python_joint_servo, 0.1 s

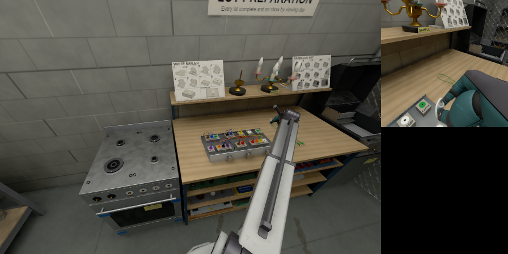R joints 48 96 240 12 -49 31, 677 -604 254, 53 16 -83, 30 -95 1, 0, tips 14 43 122, 15 65 123, 6 33 72, -8 30 65, -17 31 58. Torso joints 692. Base. Camera 38 149 826, 77 -18 -61, -23 -97 0
arm.servo_j([0.842, 1.681, 0.240, 0.206, -0.856, 0.549])
arm.gripper.move(0.000)
arm.move_thumb(0.014, 0.043, 0.122)
arm.move_index(0.015, 0.065, 0.123)
arm.move_middle(0.006, 0.033, 0.072)
arm.move_ring(-0.008, 0.030, 0.065)
arm.move_little(-0.017, 0.031, 0.058)
torso.move(0.692)
base.move(0.000, 0.000, 0.000)

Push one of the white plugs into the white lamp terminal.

arm.servo_j([0.839, 1.696, 0.238, 0.203, -0.869, 0.556])
arm.move_thumb(0.016, 0.058, 0.116)
arm.move_index(0.017, 0.052, 0.120)
arm.move_middle(0.007, 0.032, 0.071)
arm.move_ring(-0.008, 0.030, 0.063)
arm.move_little(-0.016, 0.031, 0.058)
